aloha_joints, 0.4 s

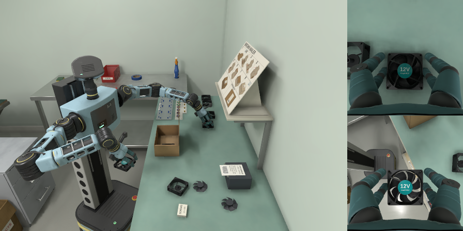R joints 90 74 -78 126 -66 78 -128, 379 -168 945, 0 47 -88, 100 0 0, 76, tips 19 -46 131, 19 46 131, -19 46 132, -19 -46 132. L joints 43 72 -44 86 -123 60 -53, 576 528 826, 52 23 -82, 40 -91 0, 80, tips 19 47 131, 19 -48 131, -19 -47 132, -19 46 132. Torso joints 589. Base. Camera 1016 -862 1698, -40 77 -49, 89 45 -3
[0.746, 1.262, -0.761, 1.495, -2.149, 1.054, -0.920, 0.71, 0.019, 0.047, 0.131, 0.019, -0.048, 0.131, -0.019, -0.047, 0.132, -0.019, 0.046, 0.132, 1.575, 1.289, -1.359, 2.194, -1.144, 1.355, -2.231, 0.68, 0.019, -0.046, 0.131, 0.019, 0.046, 0.131, -0.019, 0.046, 0.132, -0.019, -0.046, 0.132, 0.589, 0.000, 0.000, 0.000]

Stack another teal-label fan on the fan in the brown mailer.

[0.756, 1.267, -0.755, 1.500, -2.142, 1.069, -0.926, 0.68, 0.019, 0.046, 0.131, 0.019, -0.045, 0.131, -0.019, -0.032, 0.132, -0.019, 0.031, 0.132, 1.575, 1.289, -1.359, 2.194, -1.144, 1.355, -2.231, 0.68, 0.019, -0.046, 0.131, 0.019, 0.046, 0.131, -0.019, 0.033, 0.132, -0.019, -0.031, 0.132, 0.589, 0.000, 0.000, 0.000]
